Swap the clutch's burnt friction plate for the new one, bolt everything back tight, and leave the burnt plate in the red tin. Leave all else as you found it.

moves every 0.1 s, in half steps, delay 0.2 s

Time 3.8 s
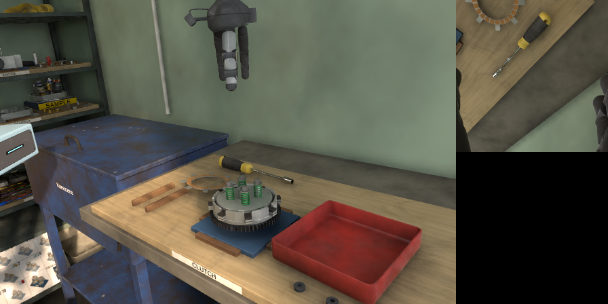C519 R499528472500600500504500600152t500408676i530590678m500590678r470590678e410416412

hold
R500504492500508500500
R496512478500520500500
R494522460500536500500
R491532442500552500500
R491538434500562500500
R488540431500564500500
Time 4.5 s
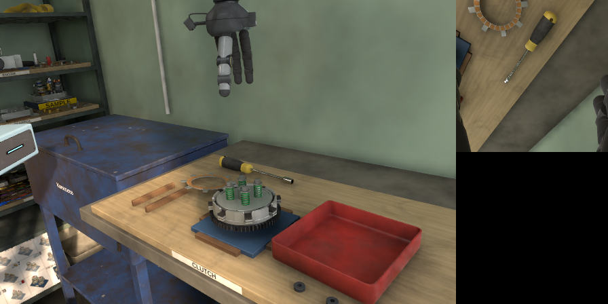C519 R498532465500600500528500596152t500408676i530590678m500590678r470590678e408415411

R491534440500556500500
R493526454500542500500
R496516474500526500500
R497506490
R499500498
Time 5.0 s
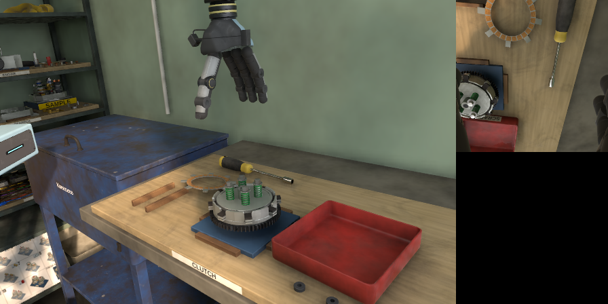C519 R497540451500600500566500575152t500408676i530590678m500590678r470590678e405413410

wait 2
Ri500501500r500501500
Ri500507497r500507497
Ri500517491r500517491
Ri500523487r500523487
Ri500522487r500522487
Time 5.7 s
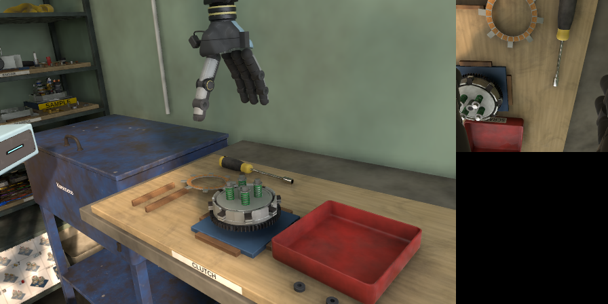C519 R496540451500600500567500574152t500408676i530597675m500590678r470597675e405413410

Ri500519487r500519487
Ri500512491r500512491
hold
hold
R499514511t500502500m500498500
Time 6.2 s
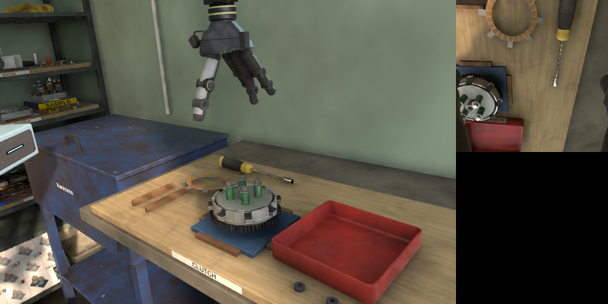C519 R496540451500600500567500574152t500407676i530623658m500590678r470623658e405413410

R499532523t500506500m500495500
R497556540498500501500t500509500m500492500
R496570551t500510500m500490500
R495578560t500510499m500490499
R493580562t500509499m500490499
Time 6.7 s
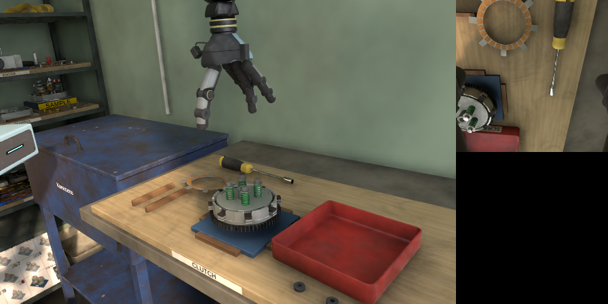C519 R496550458499600499567501574142t500416676i530625657m500581679r470625657e411417414

R495580560t500507500m500490500
R496576557501498498500t500506500m500489500
R497562547t500506500m500489500
R495542533t500507500m500488500
R496520516t500508500m500489500
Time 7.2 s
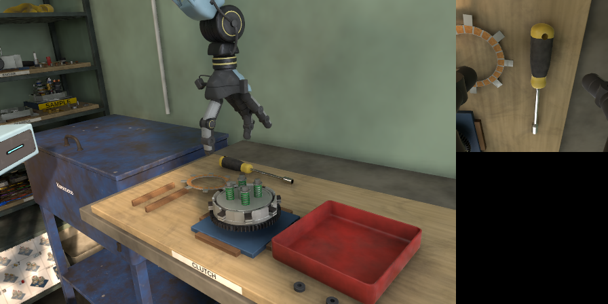C519 R495570473500600500566500575114t500427676i530625657m500565678r470625657e422426424

R500506506500500500500t500508499m500489500
Rt500509500m500489500
Rt500509500m500488500
R499500498t500509500m500488500
Rt500509500m500488500
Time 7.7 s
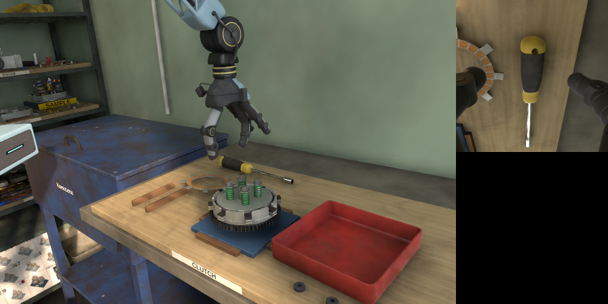C519 R495573476500600499566501575086t500438676i530625657m500548678r470625657e423428426

Rt500509500m500489500
Rt500509500m500495500
Rt500510500m500496500
Rt500511500
Rt500512500
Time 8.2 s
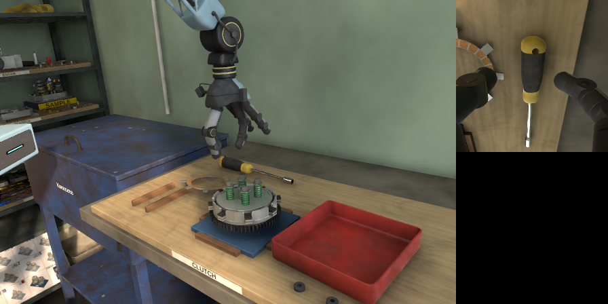C519 R495573476500600500566500575061t500451676i530625657m500535678r470625657e423428426

Rt500502499m500495499
Rt500511498i500495504m500481495r500495504
Rt500502500i500501500m500501500r500501500
Rt500504500i500501499r500501499
Rt500502501
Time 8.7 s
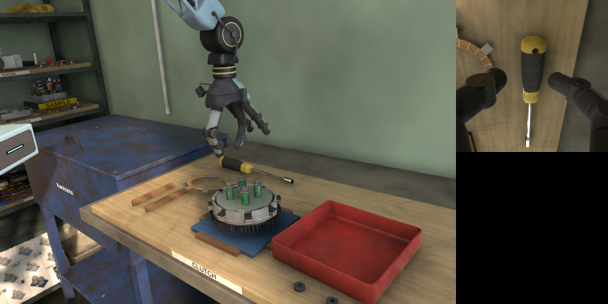C519 R495573476500600500566500575037t500463675i530622659m500523676r470622659e423428426

Rm500504501
hold
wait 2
R502510499500498500500
R503522497
R503534497
